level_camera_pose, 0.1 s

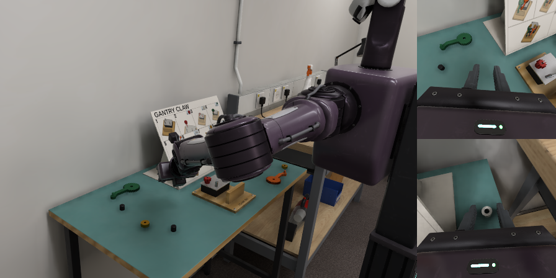R 178 584 1503, -54 63 56, 72 0 70, 40. L -94 489 951, -30 64 70, 92 0 39, 28. Base. Camera 604, 2 35 94, 100 -6 0
R545646626446563556572500570040 L477622488470564570592500539028 B500500500

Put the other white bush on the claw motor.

R545646626446563556572500570000
